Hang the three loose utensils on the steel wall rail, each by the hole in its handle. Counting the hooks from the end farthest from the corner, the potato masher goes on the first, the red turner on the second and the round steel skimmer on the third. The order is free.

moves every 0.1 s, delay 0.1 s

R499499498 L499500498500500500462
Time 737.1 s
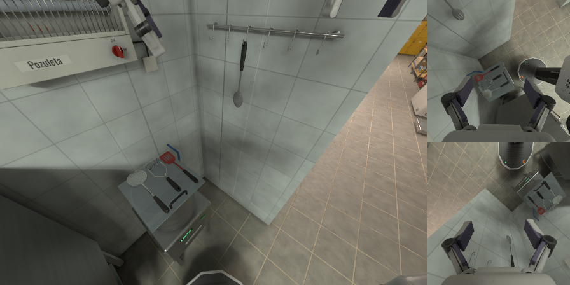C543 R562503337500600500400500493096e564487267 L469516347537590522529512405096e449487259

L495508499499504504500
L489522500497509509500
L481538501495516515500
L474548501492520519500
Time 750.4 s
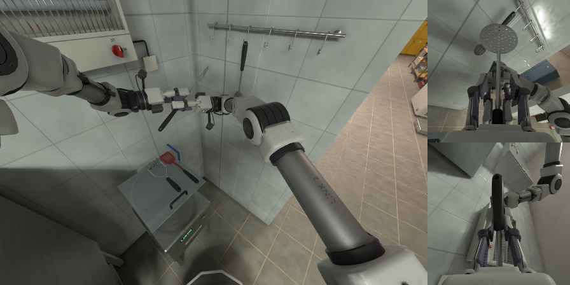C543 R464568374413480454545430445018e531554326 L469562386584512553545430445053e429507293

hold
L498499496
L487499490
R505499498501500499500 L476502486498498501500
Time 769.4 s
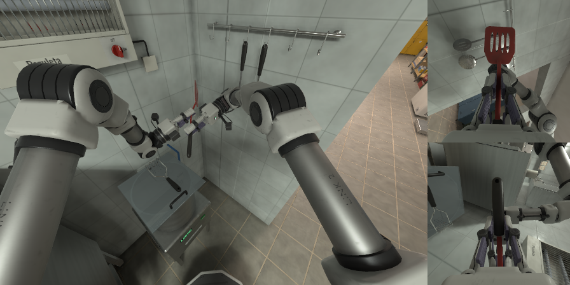C543 R476588362427533440493409458019e533541322 L476579381575468557493410458008e439527310

hold
L501499499500500500540
L501499499500501500540
L501499499500500500540
L500499498500500500540
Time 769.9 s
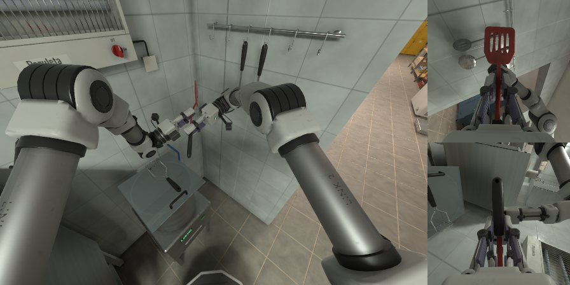C543 R476588362427533440493409458019e533541322 L476579381576467557493410458021e439528311

L500499498500500500540
L500499498500500500534
hold
hold
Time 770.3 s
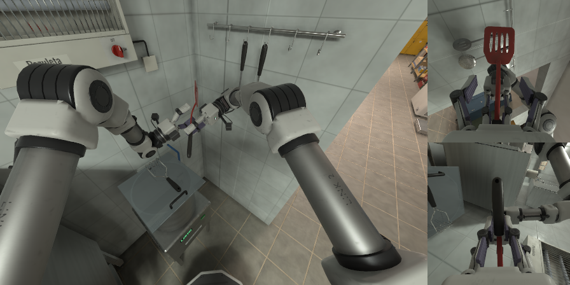C543 R476588362427533440493409458019e533541322 L476579381576467557493410458094e438528310

L495502495
L485507489500500501500
R506496499502499499500 L475514487498499503500
R517492501504497498500 L472519492494498507500
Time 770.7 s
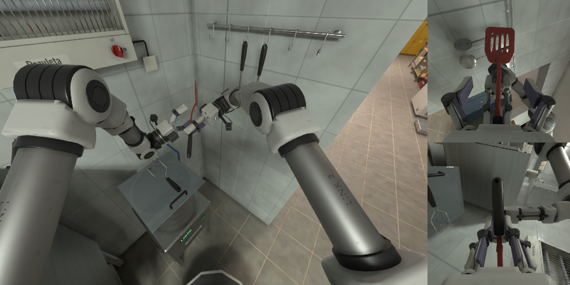C543 R476588362427533440493409458019e532541322 L473580379576468557493409458096e435528311

R530489500508494495500 L475523505490496512500
R542487495513491492500 L480526519486494517500
R551486490517487490500 L483529528482492520500
R555485485520484488500 L483529530480491522500
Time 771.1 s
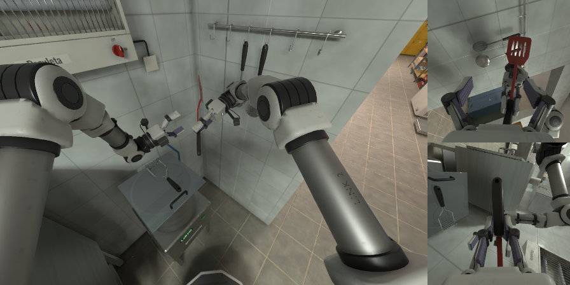C543 R486585362433543439491414450019e538536321 L464589381576485563508405469096e425527309

R556485484521482487500 L481529529479491523500
R554485484522481486500 L480528526479490523500
R552487488522481486500 L479528523479489524500
R550488491522480486500 L479528520480488524500
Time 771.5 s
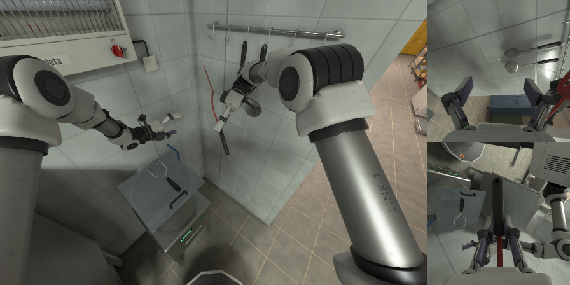C543 R506580357454567442492432427019e542520313 L456601392568523570536407496096e423524307

R546489496521480486500 L479528516482487525500
R543489499521480486500 L480531512483486525500
R539488503521481486500 L479533507484485525500
R536486507521481486500 L479537502486484525500
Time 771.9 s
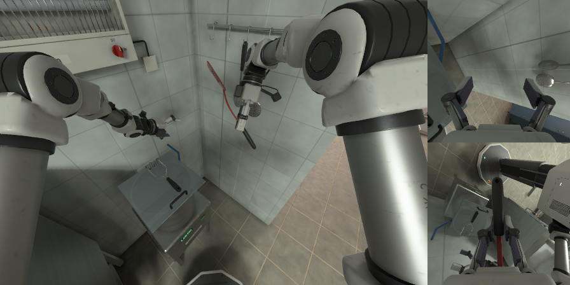C543 R524576356481588456503456410019e544509302 L448613399543559568562425525096e428523307

R532484510521480485500 L478540498488483526500
R529482513521480485500 L477544493490482526500
R526479515520480485500 L475547486492482527500
R524474518520481484500 L474551478494482527500
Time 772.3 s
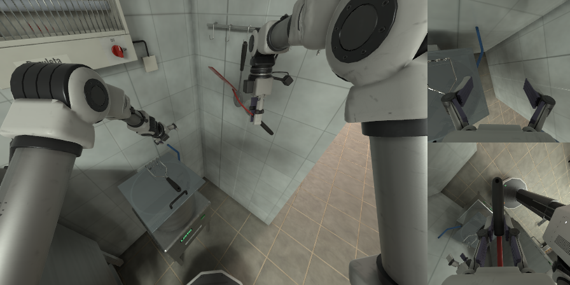C543 R536570360506598480521479405019e543501293 L439628400507578562574454550096e438528311

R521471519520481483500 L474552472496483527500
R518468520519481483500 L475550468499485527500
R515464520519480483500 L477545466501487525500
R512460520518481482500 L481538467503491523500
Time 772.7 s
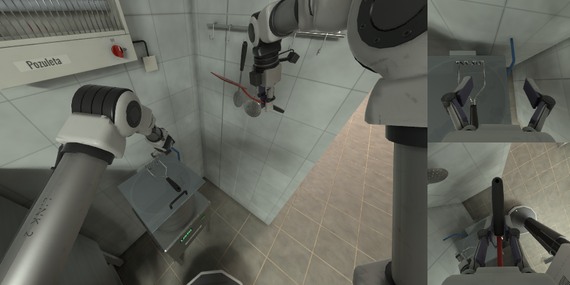C543 R545560367528596509542496409019e540496284 L428647392467577554572484568096e448540316

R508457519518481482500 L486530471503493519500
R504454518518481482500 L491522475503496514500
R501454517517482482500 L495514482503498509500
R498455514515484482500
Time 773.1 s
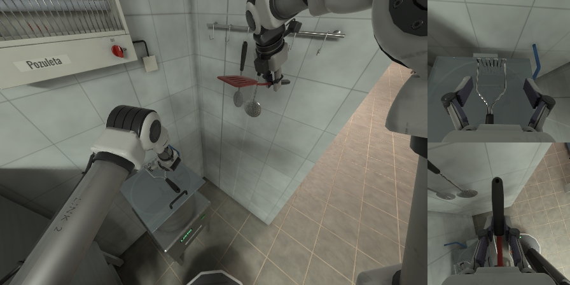C543 R549545375542582539564503423019e536493275 L422660381443564552567499574096e454553320

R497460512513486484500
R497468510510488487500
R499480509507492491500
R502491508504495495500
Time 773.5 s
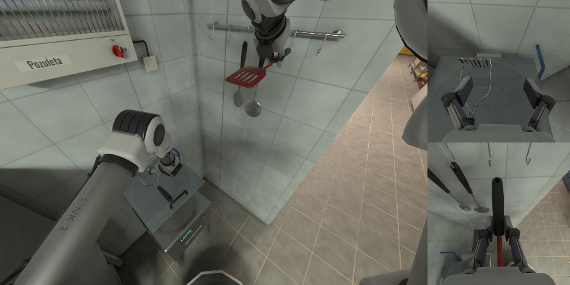C543 R548530381548564560578500437019e533491269 L422661379441561553567500574096e455555320

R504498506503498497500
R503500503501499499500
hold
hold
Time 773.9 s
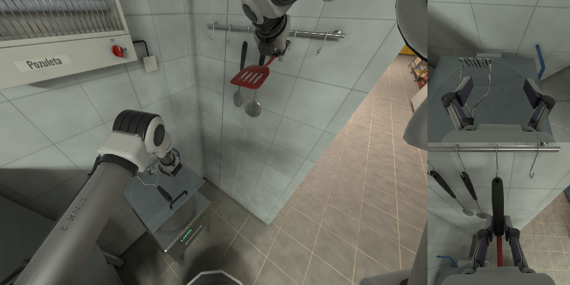C543 R549528384549559565581499441019e533491269 L422661379441561553567500575096e455555320

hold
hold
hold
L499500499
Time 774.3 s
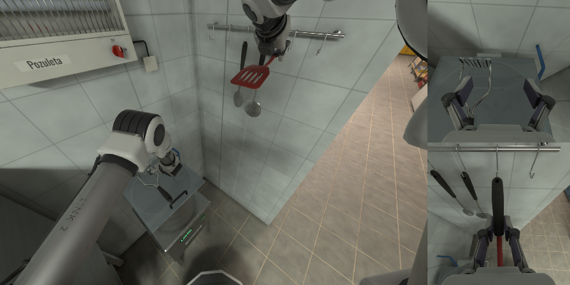C543 R549528384548559565581499441019e533492270 L422661379441561553567500575096e455555320

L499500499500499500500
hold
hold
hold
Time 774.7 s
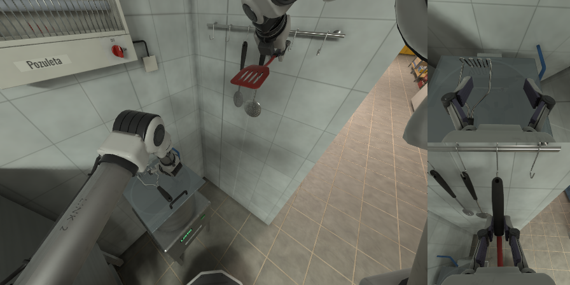C543 R549528384548559565581499441019e533492269 L421662379440561552566500575096e455555320

R506498506 L493499489500500501500
R512497514499500501500 L486499480
R516497521 L481500473500499501500
R516497521499500501500 L482499473500498500500
R514498518499500501500 L485499475
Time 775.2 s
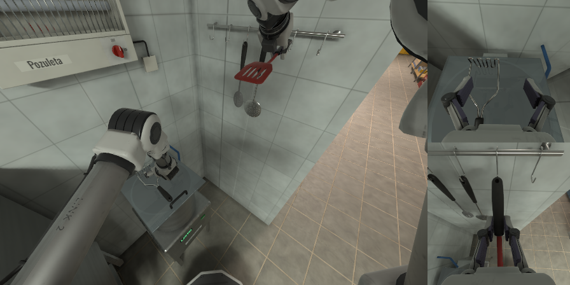C543 R552527389548560564581499441019e537492275 L417662374440560552566500575096e452554321

R511499513 L488498479
R507501506 L493499486
R503503501
R500505499500500500500
